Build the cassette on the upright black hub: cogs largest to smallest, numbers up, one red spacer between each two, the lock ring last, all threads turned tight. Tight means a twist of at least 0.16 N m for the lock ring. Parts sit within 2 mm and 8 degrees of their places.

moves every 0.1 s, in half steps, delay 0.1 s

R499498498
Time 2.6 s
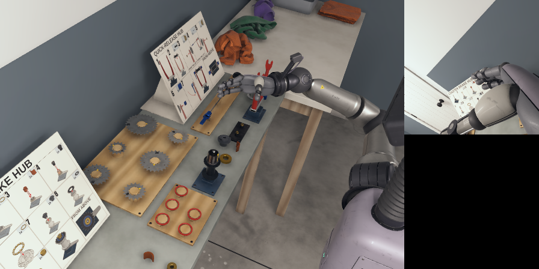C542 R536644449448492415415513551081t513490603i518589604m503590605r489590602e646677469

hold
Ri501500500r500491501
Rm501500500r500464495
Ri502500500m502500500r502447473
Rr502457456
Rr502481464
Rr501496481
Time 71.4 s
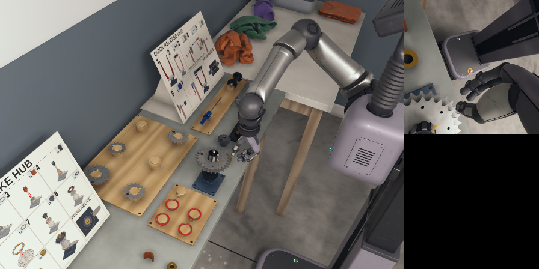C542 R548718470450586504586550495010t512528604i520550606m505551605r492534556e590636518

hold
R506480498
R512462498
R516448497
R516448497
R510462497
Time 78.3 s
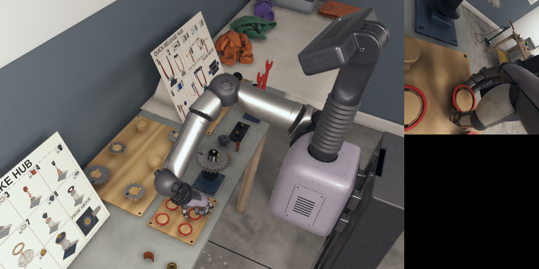C542 R517746435500600500595500532039t513514605i520565606m505565605r492533555e530658471

Ri500499500m501500500
Rt501508499i500497499m500498499r500500498
Rt501512498i500496499m500496499
Rr500500497
Rt500512498i499493499m500494499
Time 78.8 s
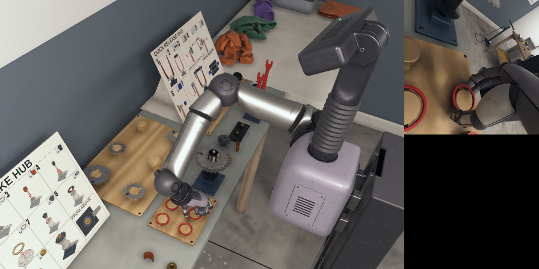C542 R517746435500600500595500532036t513516604i520565605m505565605r492534554e530658471

Rt500511498r500500498
Rr500500498
Rt501511498r500500498
hold
Rr500500498
R500488500e502500506
R500466500
R502434499500504500500r500501498
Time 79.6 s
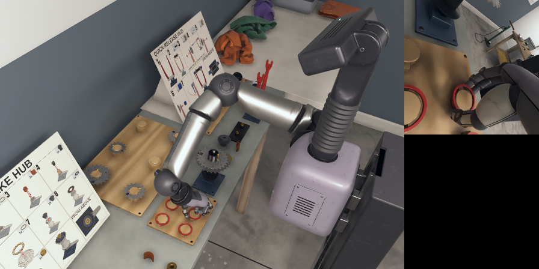C542 R517745435500600500595499532036t513516604i520565605m505564605r492534549e531658472

R502404499501512502500
R502380499500520500500
R501368498500526500500
R501364498500530500500r500501499
R501364498500532500500
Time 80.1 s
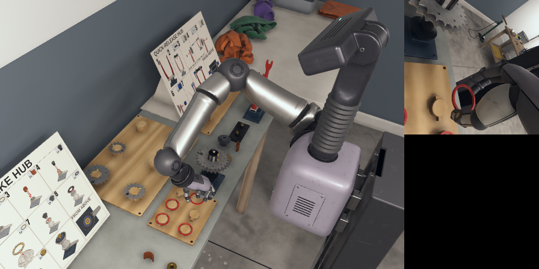C542 R517723435500600500598500521036t513516604i520565605m505564605r492535548e538644477

R505368509500532500500
R511374524500534500500
R520396552499534498500e565462558
R530428585499536498500
R535462610499536498500
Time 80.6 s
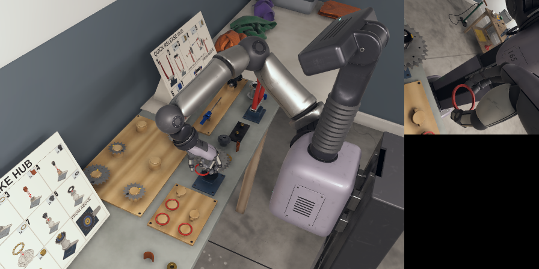C542 R519697440499600500600501496036t513516604i520565605m505564605r492536547e551633486

R540486624500534500500
R542504625500534500500
R541520621502532499500
R534548598502530499500
R522582565502528499500
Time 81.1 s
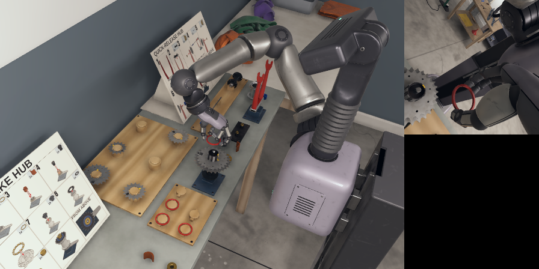C542 R528696466500600500596500470036t513516604i520565605m505564605r492536547e570636503

R509598531500524500500
R502590508500518500500
R500568500502512499500
R501546498
R501528498
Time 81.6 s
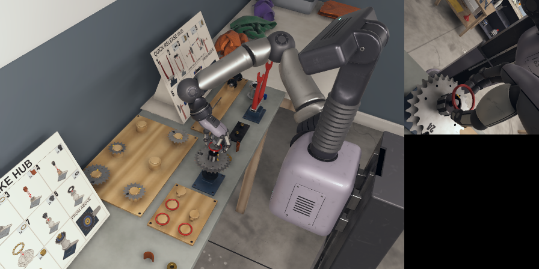C542 R530713473500600500590500457036t513516604i520565605m505564605r492536547e570643507

hold
hold
hold
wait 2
R497502497
R494502495
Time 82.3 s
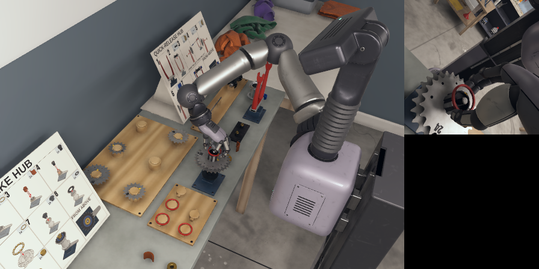C542 R530716472500600500590500456036t513516604i520565605m505564605r492536547e569644507

R494502495
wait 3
R499500498
R500502500
R502504499
R501504498
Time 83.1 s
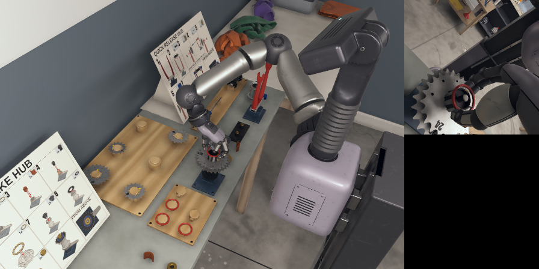C542 R529717472500600500590500456036t513516604i520565605m505564605r492536547e568644507

R501504498
R499506498
R499506498
R499508498
R499510498
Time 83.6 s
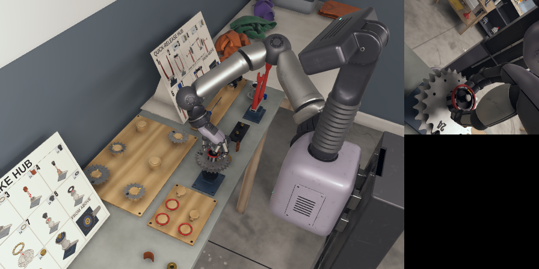C542 R529718472500600500590500456036t513516604i520565605m505564605r492536547e568645507

R499512498
R499512498
R499514498
R499510498
R499508498
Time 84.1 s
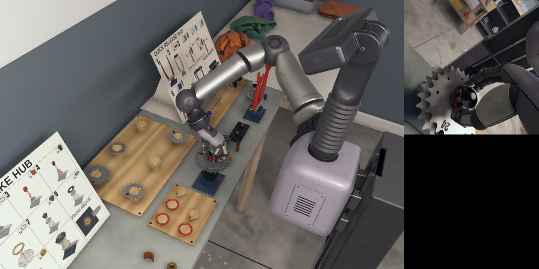C542 R529721472500600500590500456036t513516604i520565605m505564605r492536547e567646507

hold
hold
R499500498t501508499i500495500m500495499
R499498498t500503500i500498500m500498500
Rt500499500i500501500m500501500
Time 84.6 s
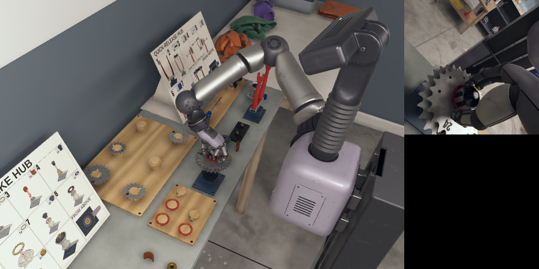C542 R529721472500600500590500456037t513515605i520565605m505564605r492536547e567646507

R499496498t500498500i500502500m500502500
R499494498t500497500i500503500m500503500
R501490498t500496500i500504500m500504500
R501484498t500494500i500506500m500505500r500499504
R501478498t500495500i500503500
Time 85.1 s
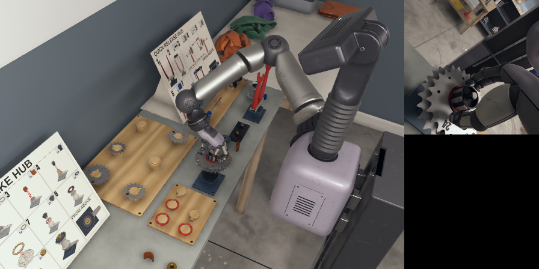C542 R529720472500600500590500456047t513511605i520570606m505570605r492535548e567645507

R499468498r500500505
R499462498r500499505
R499462498t500499500r500499504
R501470498r500499503
R501482498
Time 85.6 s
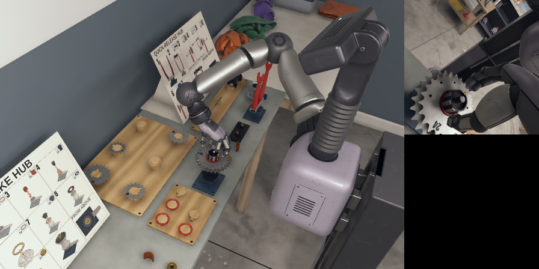C542 R529713472500600500590500456052t513507605i520572605m505572605r492534555e569642507

hold
hold
hold
R486484496501498504500t500508500i500492500m500492500e498500499
R471470494503494510500t500511500i500489500m500488500
R437468492507488517500t500511500i500488500m500488500
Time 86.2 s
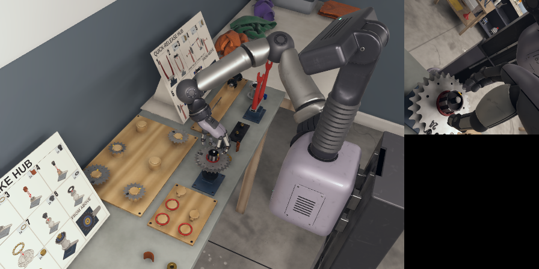C542 R528710472498600501590502457040t513513605i520565606m505565605r492534555e569642506

R409476490511484522500t500509500i500494500m500495500
R385492487511480528500t500503500i500495500m500496500
R376504485512478532500i500499500m500499500
R377516487511476536500t500505499i499495499m500496499
R381526488512476538500t500502500i500499500m500499500
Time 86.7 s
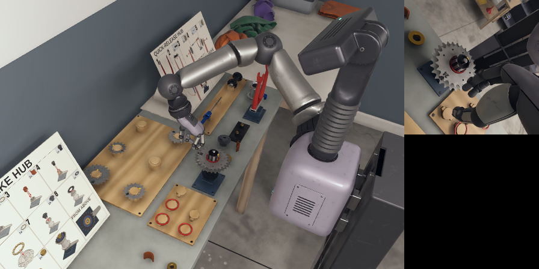C542 R504709471478597507593523471024t513521605i520557605m505558605r492534555e556640497

R386532490510474539500t500505499i500497499m500498499
R388538490508474539500t500499500i500501500m500500501
R388540490505474538500t500499500i500501500
R388542490505476538500
R384544491503476539500e456546473
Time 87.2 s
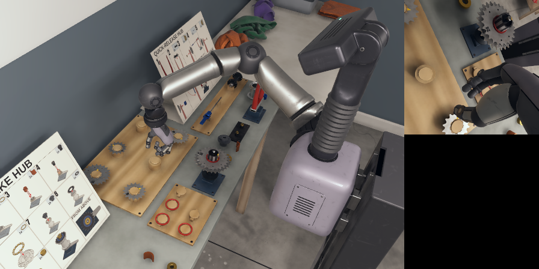C542 R479716469451587505587549490022t513522604i520556605m505557606r492534555e545645490

R385546493503476539500m500500499e456554473
R387550492501476537500
R396554494500480534500
R421556495499484525500
R447552497499490519500
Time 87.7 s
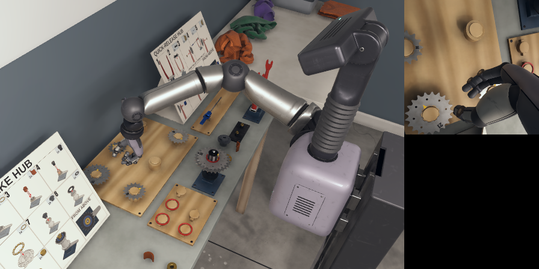C542 R455727467431573496572569503022t513522604i520556605m505556605r492534555e536658483

R472544498
R487532500
R498520499
hold
hold
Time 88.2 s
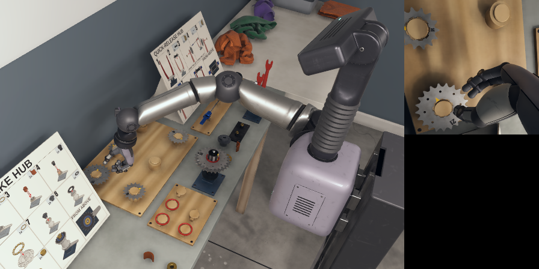C542 R451734467428569494569572505022t513522604i520556605m505557605r492534555e534663481

hold
hold
R501498498
hold
hold
R503498497
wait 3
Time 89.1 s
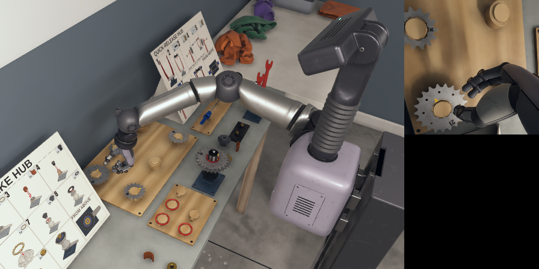C542 R451734467428569494569572505022t513522604i520556605m505557605r492534555e534662482

R501510498502498499500
R501522498
R499536496501498502500
R499538498499500504500
R498532499501500510500
R495524497500500515500
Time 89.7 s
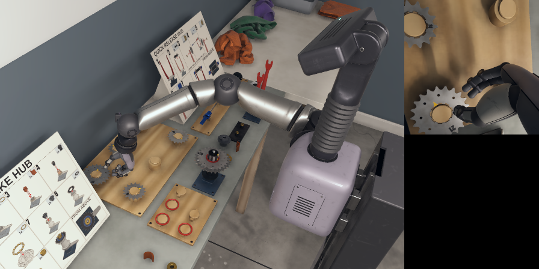C542 R451740467427568494568573505022t513522604i520556605m505557605r492534555e534666481

R491512497499500523500
R485506498498500528500
R487500498497500530500
R491500497498500528500
R495498497498500520500e508496514
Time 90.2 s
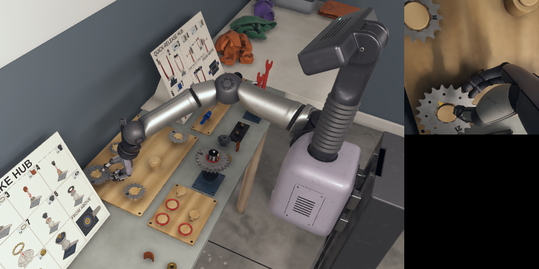C542 R448742467416554493554584505022t513522604i520556605m505557605r492534555e535665484

hold
hold
R501498498
hold
Rt500504500i500497500m500496500
R504502499500500508500t500505500i500496500
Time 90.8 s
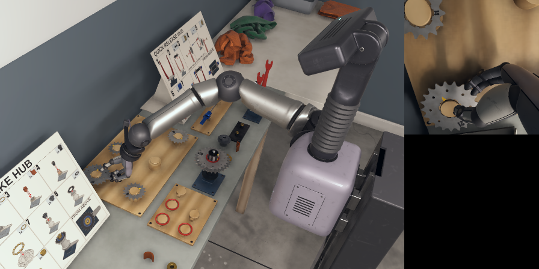C542 R447742467413549493549587504021t513523604i520556605m505556605r492534555e536665485

R508506498500500515500i500496500m500496500
R510508499499500519500t500504500i500496500m500496500
R512508498498498520500t500504500i500496500m500496500
Rt500504500i500495500m500496500
Rt500504500i500495500m500495500
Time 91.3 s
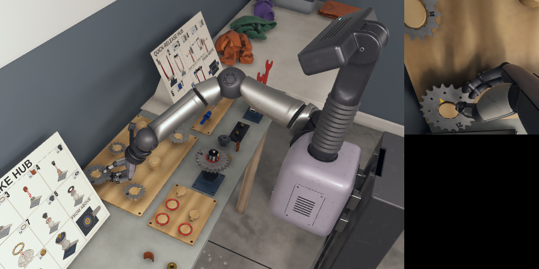C542 R449743467408538492538592504007t513530604i520549605m505549605r492534555e537662487

R503500497t500504500i500495500m500496500
Rt500504500i500495500m500495500
Rt500504500i500495500m500495500
Rt500506498i499497499m500498499
Rt502519492i497492496m499493495r500500498
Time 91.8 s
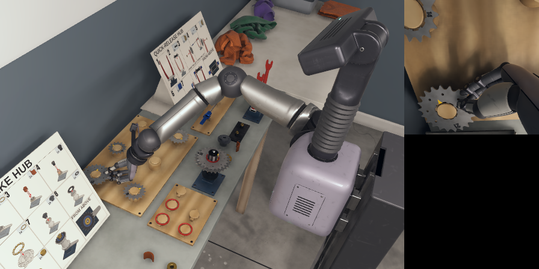C542 R449743467408538492538593503000t513532605i520544606m505544606r492534555e537662487

Rt504529484i496486492m499488492
Rt505532481i497486492m499488492r500500497
Rt505533482i497485492m500486492
R502498499501502502500t505530483i498483491m501485491r500500498
R502496499m500484491r500500498
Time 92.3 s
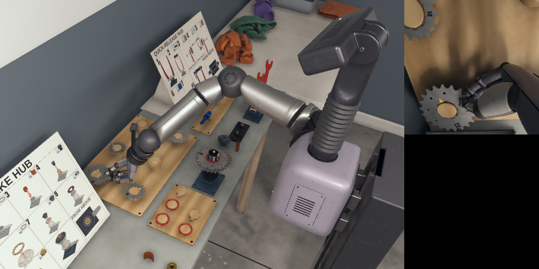C542 R449743466408538492537593503000t513536604i521544605m504544605r492534552e537662487

R502488499499502504500r500500498
R501482498498502507500
R502472499499502511500r500500498
R502464499500500513500e511476507
R502452499500500513500e514472511
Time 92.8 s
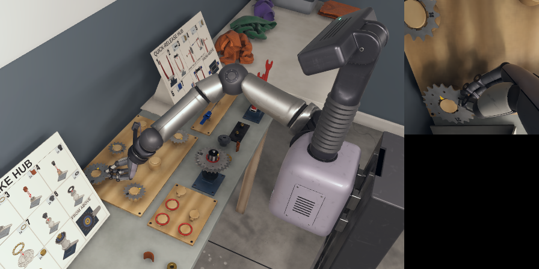C542 R449739467406532493532595502000t513535604i521543605m505544605r492534549e538658487

R501440498500500513500i495484492r500501499e519468513
R501434498
R501436498500500506500
R501454498i496483491r500501499
hold
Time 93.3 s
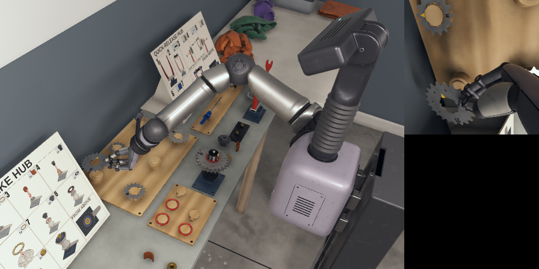C542 R449727466404526493526596502000t513535604i519544605m505543605r492535548e542651489

hold
hold
hold
R516494497501508502500
R534492496501516502500e513484509
R556488493501528502500e519478513
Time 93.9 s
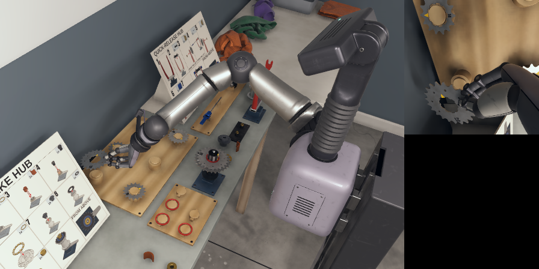C542 R450726467404526495526597502000t513535604i520543605m505543605r492536547e543649489

R570484489501538502500e521480515
R576480490501544504500e517480509
R576480488501546504500e513480502
R572482489502548501500e505482494
R568484490502548501500
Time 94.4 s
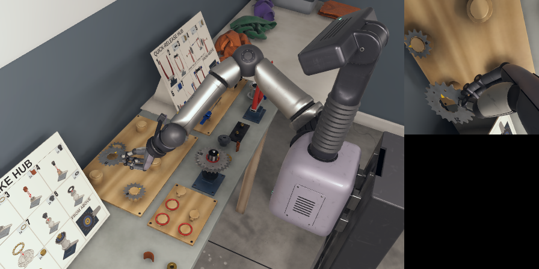C542 R465722466406524523524597495000t513535604i520543605m505543605r492536547e547645491

R566484490502548501500
R564484491501548502500
R562484490502548501500
R560486490502548501500
R558486491502548501500e489492476
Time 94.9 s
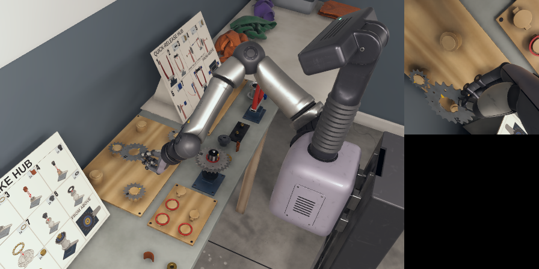C542 R480719465419523555520597489000t513535604i520543605m505543605r492536547e545641486

R558486491502548499500e487498479
R558486491502548499500
R558486493502548499500
R558486493502546501500
R558486493502546499500t503530483m499486491r500501499
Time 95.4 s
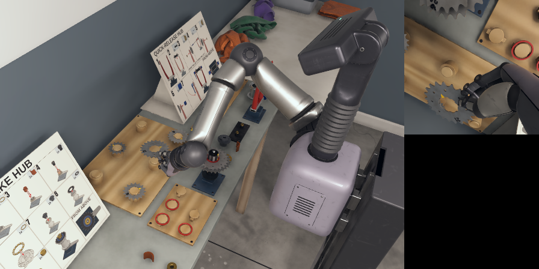C542 R493717464443522580515598484000t513535604i520543605m505543605r492536547e543640481

R558486493502548499500e493498485
R559484495502548499500e494500487
R559486495504548499500e495500491
R561486494504548499500e496498493
R563488495504548499500e499498496
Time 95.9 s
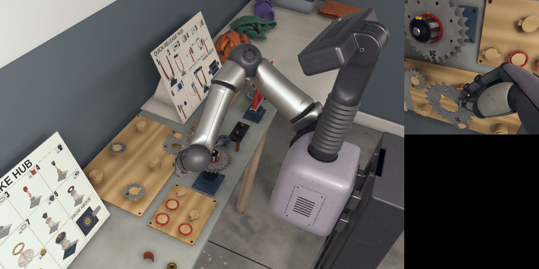C542 R506714464474520594509598481000t513535604i520543605m505543605r492536546e542639479

R568488496502548499500e502496501
R572492495502546499500e504500505
R572498495502544499500
R560510497502538499500
R546518499502530499500
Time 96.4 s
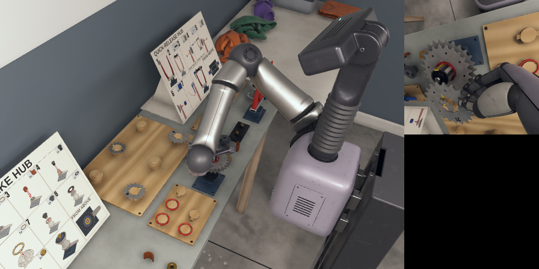C542 R522712463508519598502598481000t513535604i520543605m505543604r492536546e542639479

R527524498502520499500
R514526498
R506518498499504498500
hold
hold
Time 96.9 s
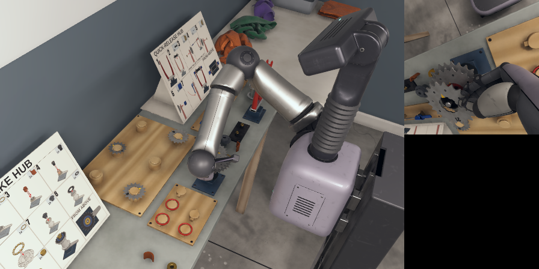C542 R527717463519518596501598481000t513535604i520543605m505543604r492536546e541641479

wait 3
R499500498
Rt502530483m499487492
R500500500
hold
hold
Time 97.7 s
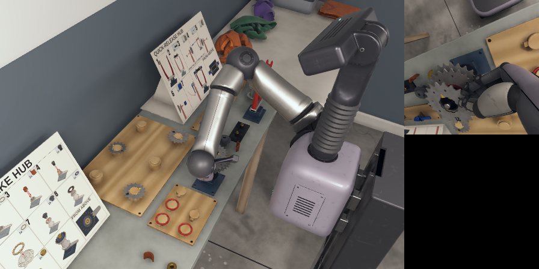C542 R527717463519519596501598481000t513535604i520543605m505543605r492536546e541641479

hold
R502500499500502500500
hold
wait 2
R501500498503500503500
R501500496506500507500
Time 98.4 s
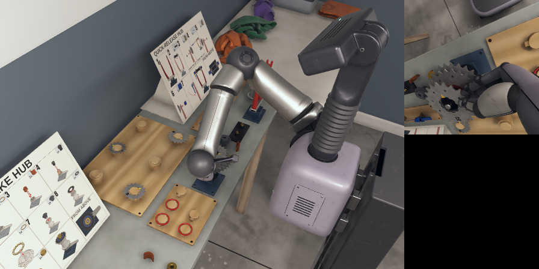C542 R527717463520519596501598481000t513535604i520543605m505543605r492536546e541641479

hold
hold
hold
hold
hold
R502498499
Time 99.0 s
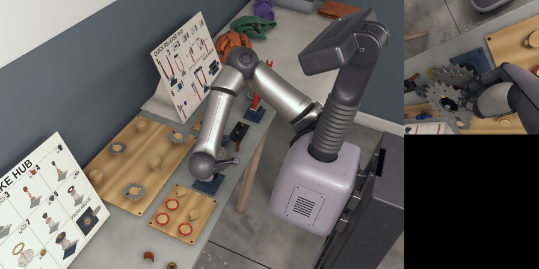C542 R528717463519517597498599483000t513535604i520543605m505543605r492536546e540641478

R502500499
R502502499
R500504500
hold
R499502498496500501500
R501500498492500502500e507504517
hold
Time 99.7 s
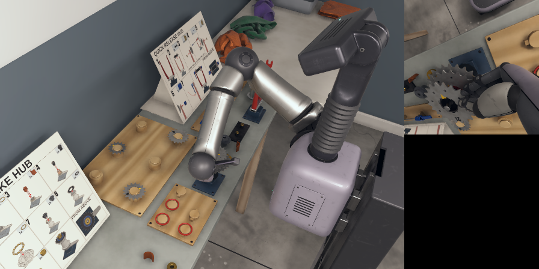C542 R527718463519519596498598481000t513535604i520543605m505543605r492536546e540641479

hold
hold
Rt501524488i497487494m499490494
R500500500t500508497i499496498m500496498
Rt500499500i502500500m500501500
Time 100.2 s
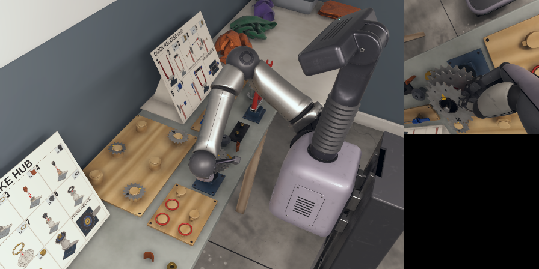C542 R528718463519521596497598480000t512535604i515544605m504543604r492536546e541642480

Rt501498500i505501500m501502500
Rt500497500i501503500m501504500
Rt500497500i500504500m501505500
Rt500497500
Rm500504501
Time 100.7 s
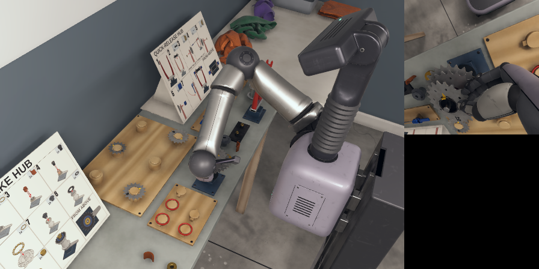C542 R528718463519520596497598480005t513530604i520548605m506547604r492536546e541642480

Rt500499500
R501498498m500503501
Rm500503501
R499496498
hold
hold
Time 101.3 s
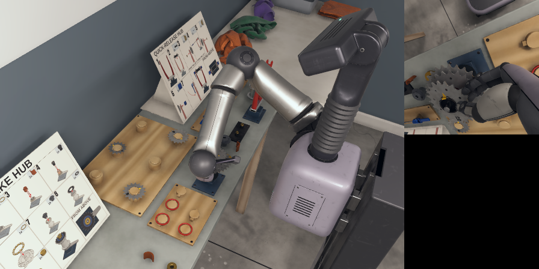C542 R528718463519520596497598480008t513529604i520549605m505549605r492536546e541642480

Rm500502500
hold
hold
R502498499486500502500
R502498501470500505500
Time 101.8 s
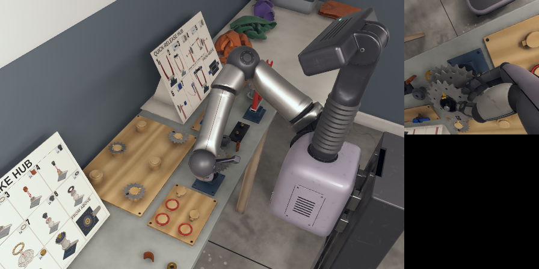C542 R527718463519521596497598479008t513529604i520549605m505550604r492536546e541641481

R501496504461500508500m500501501
R501498504459500508500
R501500502459500508500m500500501e555508571
R499500498457500509500m500499500
R498500494457500509500
